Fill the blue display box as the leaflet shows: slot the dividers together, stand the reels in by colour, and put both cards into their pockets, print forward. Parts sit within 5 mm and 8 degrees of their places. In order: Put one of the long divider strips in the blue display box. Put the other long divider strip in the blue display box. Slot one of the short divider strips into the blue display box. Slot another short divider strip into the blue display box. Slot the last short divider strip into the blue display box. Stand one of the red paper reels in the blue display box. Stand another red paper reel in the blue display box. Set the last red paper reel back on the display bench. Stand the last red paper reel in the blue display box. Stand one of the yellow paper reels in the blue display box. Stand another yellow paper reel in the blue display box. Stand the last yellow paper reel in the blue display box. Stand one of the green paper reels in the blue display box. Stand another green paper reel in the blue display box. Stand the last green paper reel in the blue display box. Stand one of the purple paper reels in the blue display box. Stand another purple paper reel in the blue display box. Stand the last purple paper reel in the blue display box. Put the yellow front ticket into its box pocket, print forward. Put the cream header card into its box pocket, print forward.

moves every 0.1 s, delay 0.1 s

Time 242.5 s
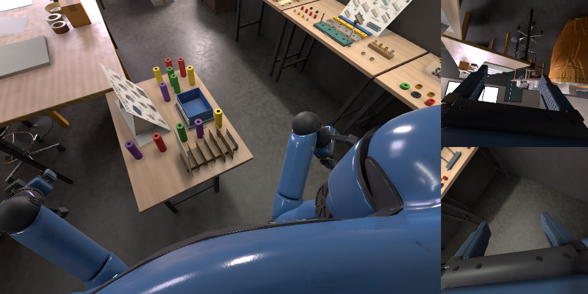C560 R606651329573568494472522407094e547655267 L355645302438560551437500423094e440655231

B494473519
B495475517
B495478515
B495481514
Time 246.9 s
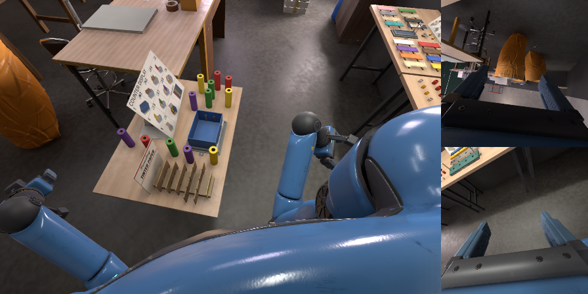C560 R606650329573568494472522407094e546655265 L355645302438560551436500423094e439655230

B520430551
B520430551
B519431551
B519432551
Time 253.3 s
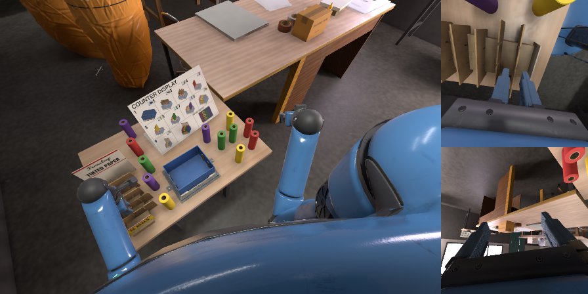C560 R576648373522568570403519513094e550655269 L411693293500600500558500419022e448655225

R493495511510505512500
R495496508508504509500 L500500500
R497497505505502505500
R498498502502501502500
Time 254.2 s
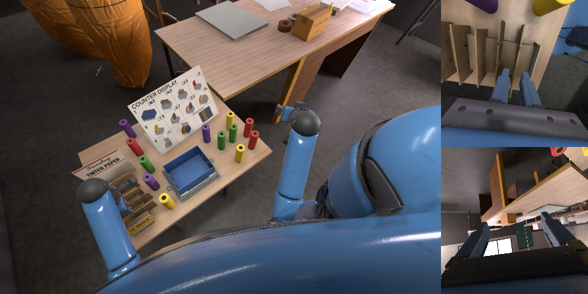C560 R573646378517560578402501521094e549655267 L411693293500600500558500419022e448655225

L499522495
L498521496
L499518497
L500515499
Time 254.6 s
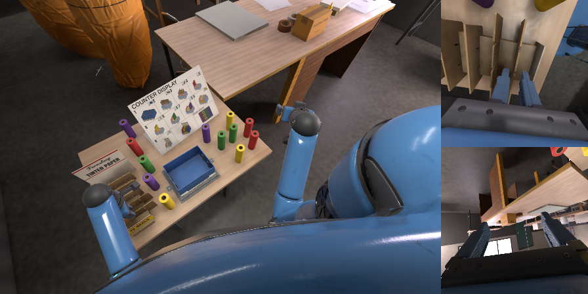C560 R573646378517560578402501521094e549655267 L410702291500600500559500419022e449655222

L500518500
L500523500
L500520500
L500514500
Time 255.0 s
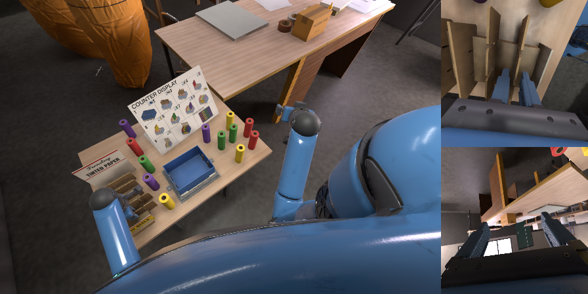C560 R573646378517560578402501521094e549655267 L410711291500600500559500419022e450655221

L500507500
hold
hold
L500500500500499500478
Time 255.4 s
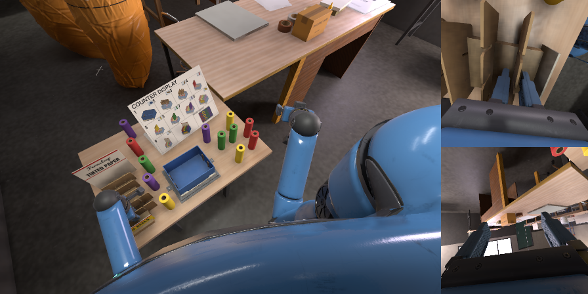C560 R573646378517560578402501521094e549655267 L410715291500600500559500419022e450655221

hold
hold
hold
hold
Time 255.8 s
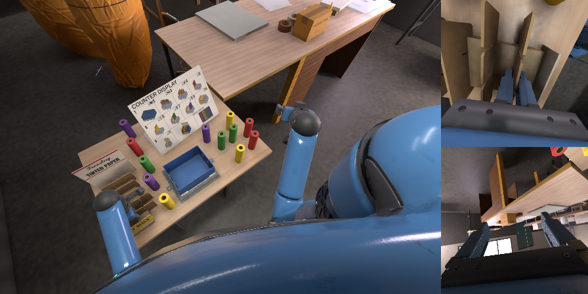C560 R573646378517560578402501521094e549655267 L410715291500600500560500420007e450655221

hold
L500498499
L500491500
L500482500
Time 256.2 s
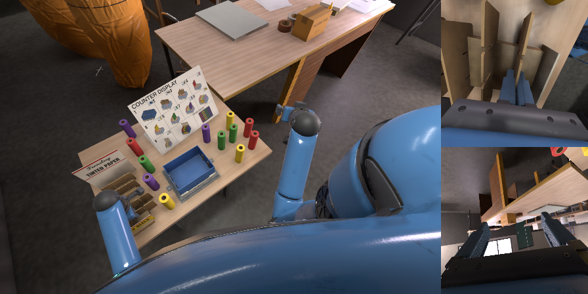C560 R573646378517560578402501521094e549655267 L410714291500600500560500420007e450655221

L500468500
L501458502
L507457511500499499500
L515463522500498498500
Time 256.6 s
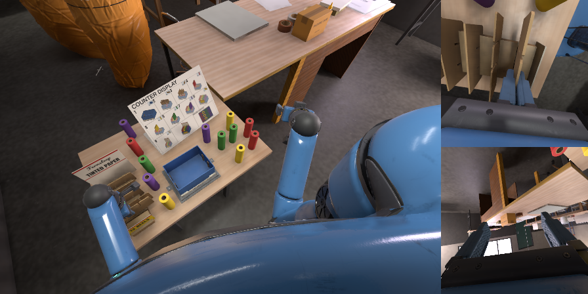C560 R573646378517560578402501521094e549655268 L411699292500600500560500420007e449655222

L523477533501497498500
L529489540501496498500
L531492542501495498500
L532491542501495499500
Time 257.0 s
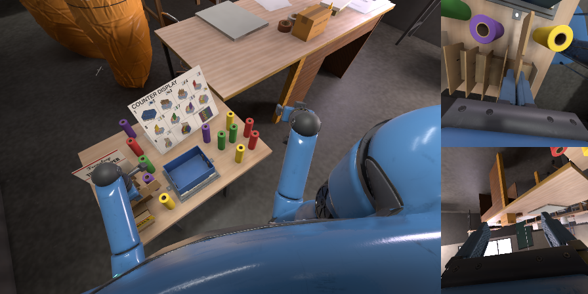C560 R573646378517560578402501521094e549655267 L422690307502600501564500423007e445655232

L533492540501495499500
L534494539501496499500
L536497538501496500500
L537499537500495500500
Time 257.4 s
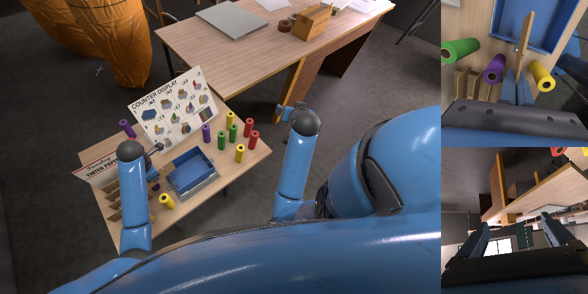C560 R573646378517560578402501521094e549655267 L437687324502600502569500428007e444653246

L537498537499495500500
L536497537499495501500
L535498535500495501500
L532501531500496501500
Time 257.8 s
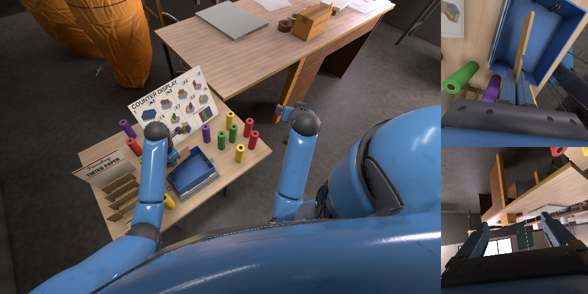C560 R573646378517560578402501521094e549655267 L453687340501600500575500433007e448649261

L522508520
L510513508500499500500
L502509501
hold
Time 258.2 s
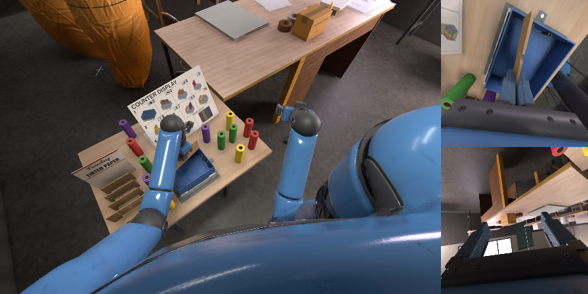C560 R573646378517560578402501521094e549655267 L461690348500600500577500436007e451645269

L499500500
hold
hold
L501500500
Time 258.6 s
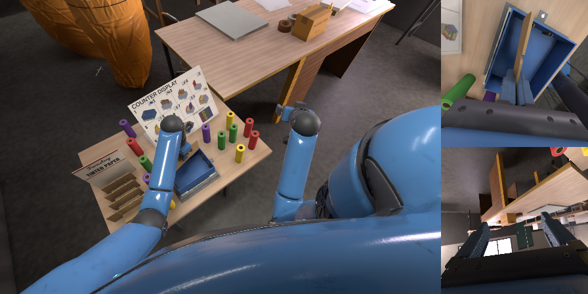C560 R573646378517560578402501521094e549655267 L461690348500600500577500436007e452645270

L501502501
L501507500500501500500
L501512499500503500500
L500514499500509500500
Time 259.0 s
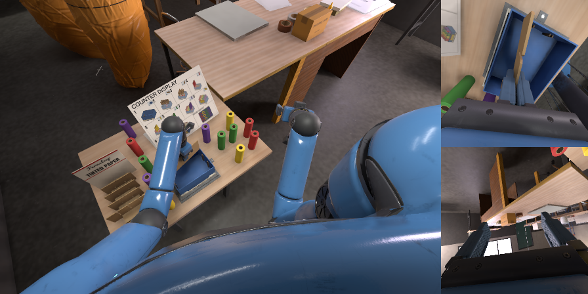C560 R573646378517560578402501521094e549655267 L461692348500600500576500435007e452645270

L500513499500514500500
L500512499500514500500
L500511500500512500500
L500508500501507500500
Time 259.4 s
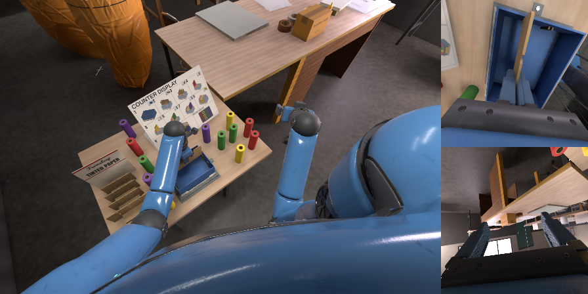C560 R573646378517560578402501521094e549655267 L462699348500600500562500422007e452645269

L500504500
L499501500500500500500
L499500502
L499500503
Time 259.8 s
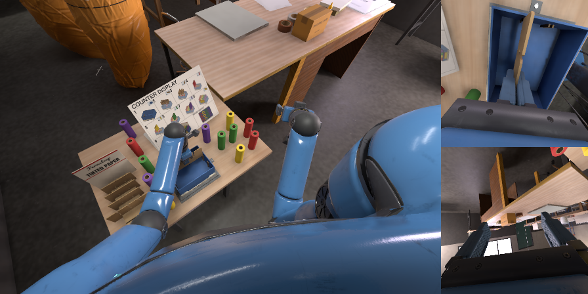C560 R573646378517560578402501521094e549655267 L461701348500600500559500419007e452645269

L498500502
hold
L499500501
L500502500
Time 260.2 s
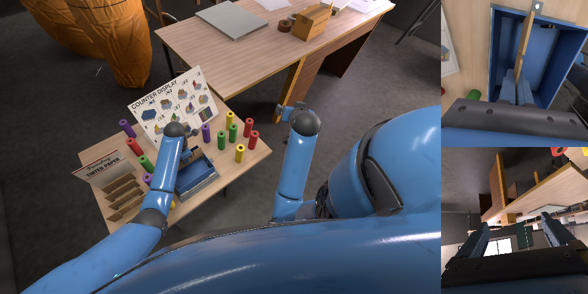C560 R573646378517560578402501521094e549655267 L461701349500600500559500419007e451645270

L501504498
hold
hold
hold
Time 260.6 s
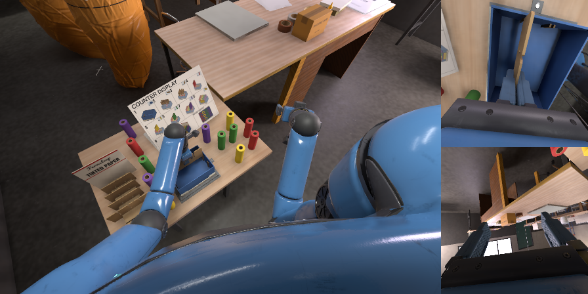C560 R573646378517560578402501521094e549655267 L461702348500600500559500419007e452645269

L501506499
L500513499
L500519500
L500523500
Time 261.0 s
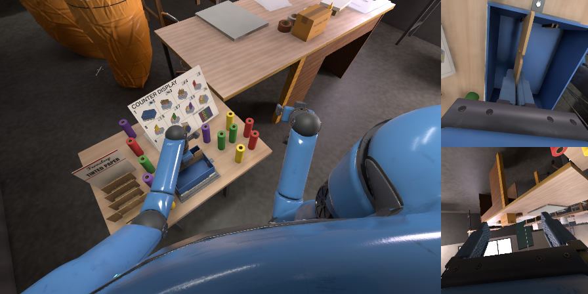C560 R573646378517560578402501521094e549655267 L461706348500600500559500419007e452645269

L500521500
L500515500
L500508500
hold
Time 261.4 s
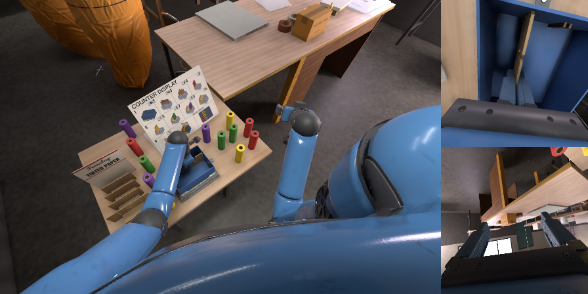C560 R573646378517560578402501521094e549655267 L461714348500600500559500419007e452645269

hold
hold
L500500500500500500510
L500500500500500500507
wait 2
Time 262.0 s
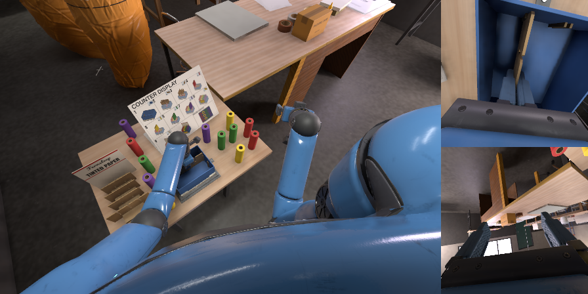C560 R573646378517560578402501521094e549655267 L461714348500600500559500419007e452645270

L500498500
L500488500
L500478499
L500474499
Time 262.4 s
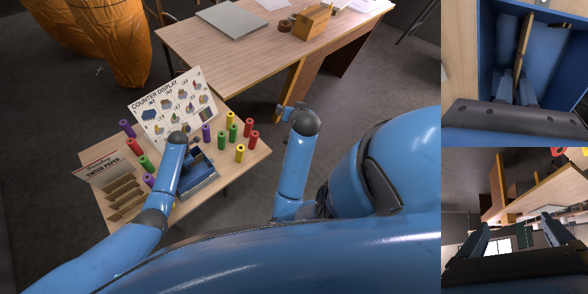C560 R573646378517560578402501521094e549655267 L461712348500600500559500419014e452645269

L500474500500500500508
L499477500
L495481498499500500500
L483481491
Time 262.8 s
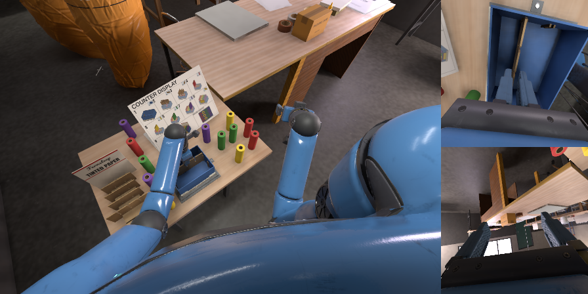C560 R573646378517560578402501521094e549655267 L461701348500600501559501419019e452645269

L470481484499500499500
L461486478498500499500
L457491475498501499500
L456492473498501499500
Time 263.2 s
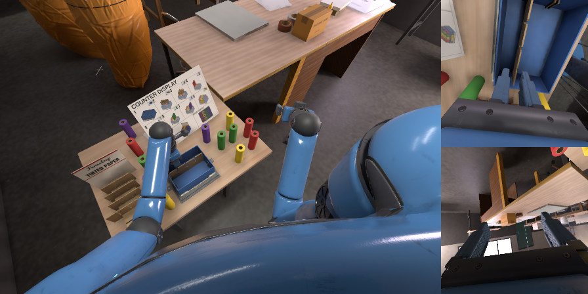C560 R573646378517560578402501521094e549655267 L449693342501600499559499419022e447648264

L457490472
L459491471
L460494469500499501500
L461499466
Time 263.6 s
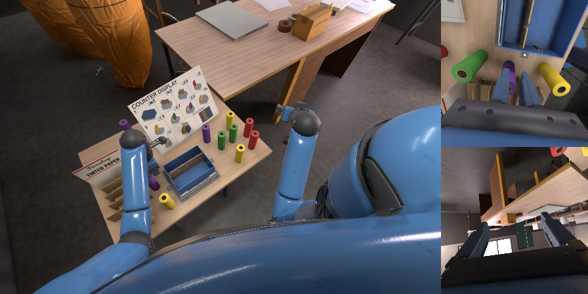C560 R573646378517560578402501521094e549655267 L430689330502600498559497419022e442651255

L463504463500500501500
L467509461
L470514461501500501500
L473518463
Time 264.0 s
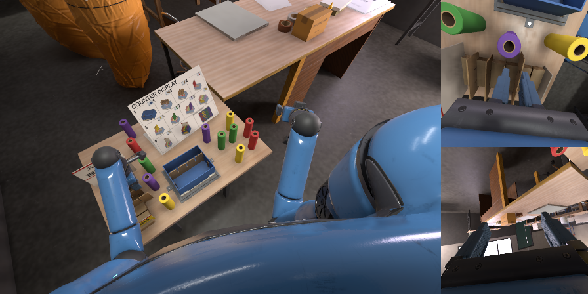C560 R573646378517560578402501521094e549655267 L414691314501600498559498419022e440654243

L476521467501500501500
L485520480
L494517491
L498510498
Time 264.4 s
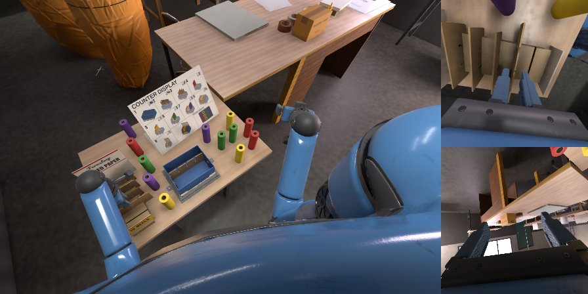C560 R573646378517560578402501521094e549655268 L404699301501600500559500419022e443655233

L499503500500500501500
hold
hold
L501506500
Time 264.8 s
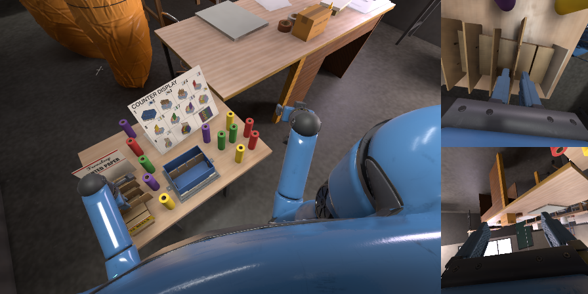C560 R573646378517560578402501521094e549655267 L403702299500600500559500419022e444655231

L500514500
L500521500
L500525500
L500523500
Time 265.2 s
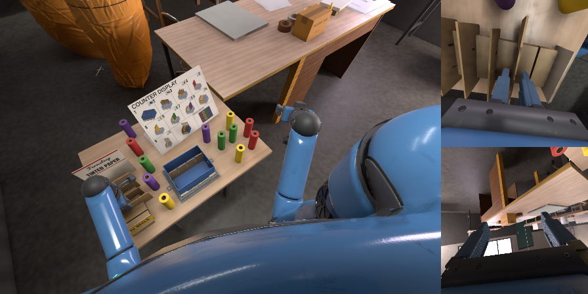C560 R573646378517560578402501521094e549655268 L403707300500600500559500419022e444655231

L500516500
L501508500
hold
L500500499
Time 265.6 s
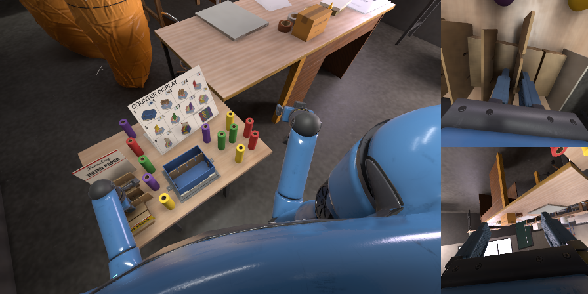C560 R573646378517560578402501521094e549655267 L404715300500600500559500419022e444655231

L500500499500500500478
hold
L500499500
hold
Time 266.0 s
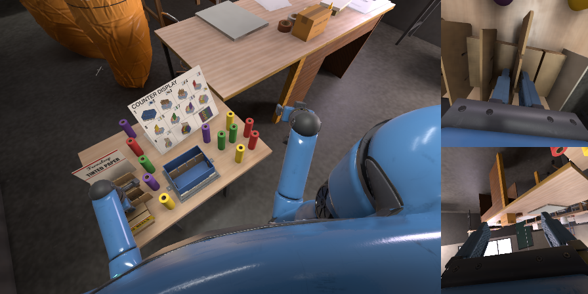C560 R573646378517560578402501521094e549655267 L404715300500600500559500419015e444655231

hold
hold
L500499500
L500492500
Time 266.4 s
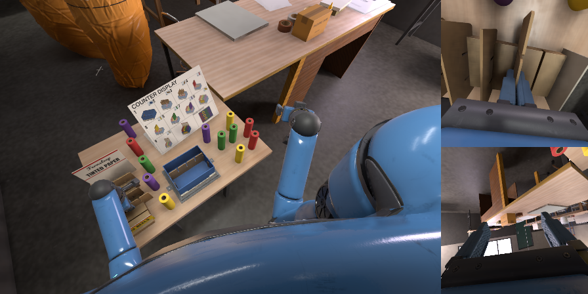C560 R573646378517560578402501521094e549655267 L404715300500600500559500419007e444655231

L500482500
L500469500
L502458501
L511457507499499499500
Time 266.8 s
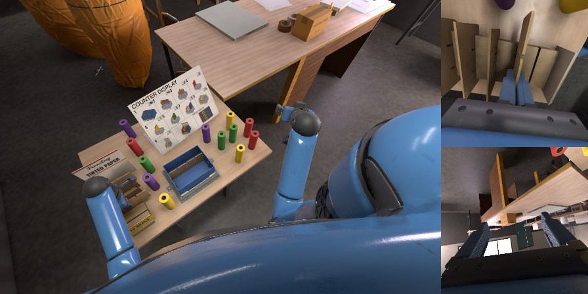C560 R573646378517560578402501521094e549655267 L404704300500600500559500419007e444655231

L521463514499498499500
L532476521500497499500
L540488526500497498500
L542492530501496499500
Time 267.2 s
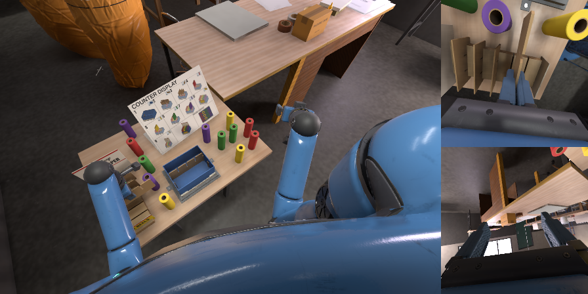C560 R573646378517560578402501521094e549655267 L415691307501600500562499421007e443655235

L541492532501495499500
L541493532501495499500
L542495531500496499500
L544498529499496500500
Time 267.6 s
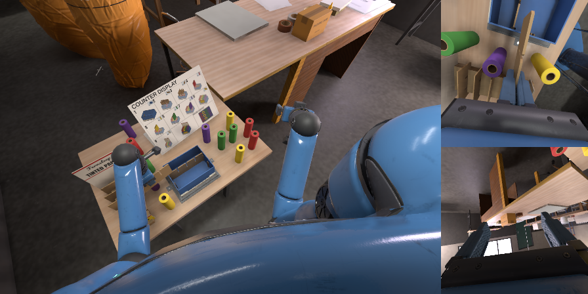C560 R573646378517560578402501521094e549655267 L433688320501600501567500426007e443654243

L545499526500495500500
L546498524501494500500
L546497522500494500500
L545498521500494500500
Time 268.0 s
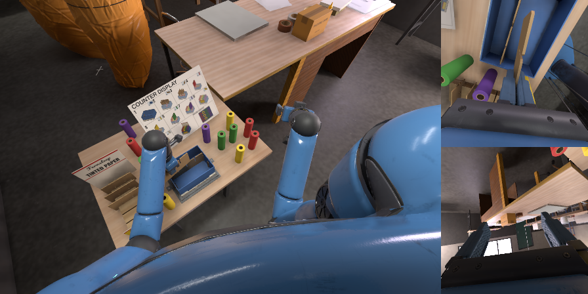C560 R573646378517560578402501521094e549655267 L453687331500600500573500431007e447651254

L541501519500495500500
L527508513500497500500
L511513506
L503510501
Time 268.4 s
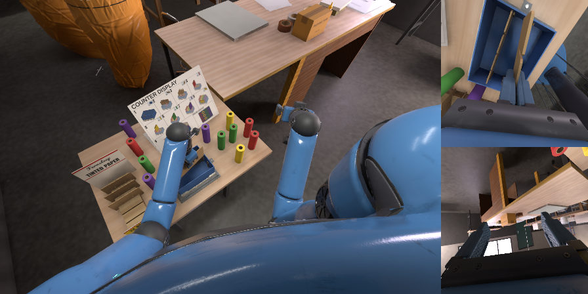C560 R573646378517560578402501521094e549655267 L468689338500600499577500436007e453648262

hold
hold
hold
L500506500500501500500
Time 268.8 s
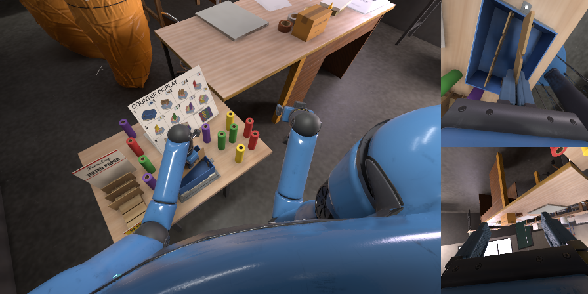C560 R573646378517560578402501521094e549655268 L469691338500600500577500436007e453648262

L500513500500503500500
L500514499500509500500
L500512499500514500500
L500512499501514500500
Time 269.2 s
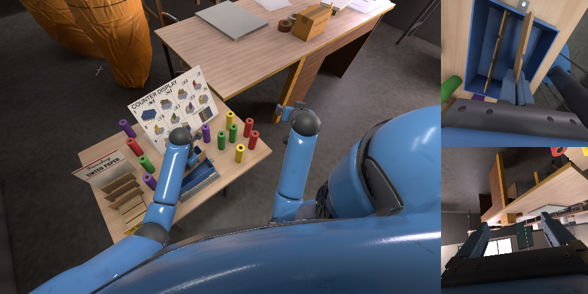C560 R573646378517560578402501521094e549655267 L468696338500600500570500428007e453649261

L500512500501512500500
L500508500
L500503500500502500500
L499501501
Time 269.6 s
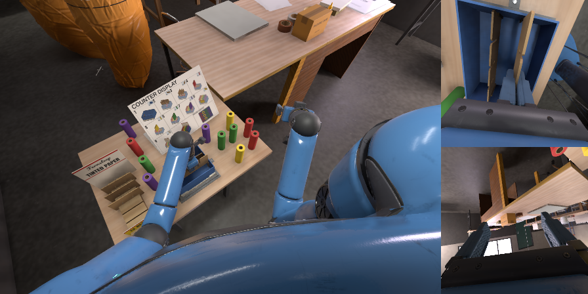C560 R573646378517560578402501521094e549655267 L468700338500600500559500420007e453649260

L498501502
L498501502
L498500502
hold
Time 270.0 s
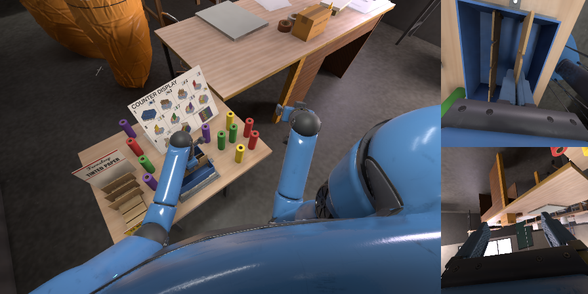C560 R573646378517560578402501521094e549655267 L468701339500600500559500419007e453649261

L499500501
L500502500
L501504498
L501503498
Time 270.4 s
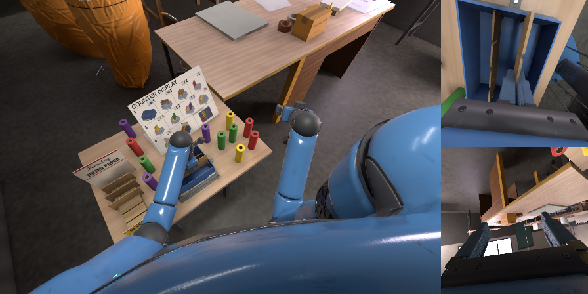C560 R573646378517560578402501521094e549655268 L468701339500600500559500419007e453649261

hold
hold
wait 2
L500506500
L500513500
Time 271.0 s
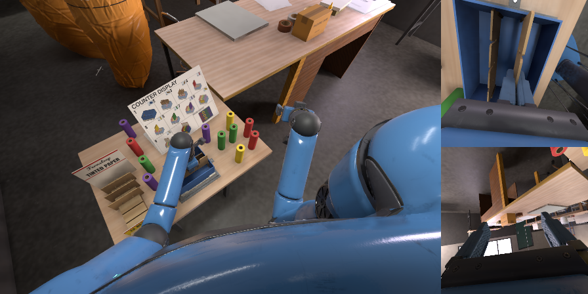C560 R573646378517560578402501521094e549655267 L468702338500600500559500419007e453649260

L500519500
L500523500
L500521500
L500515500
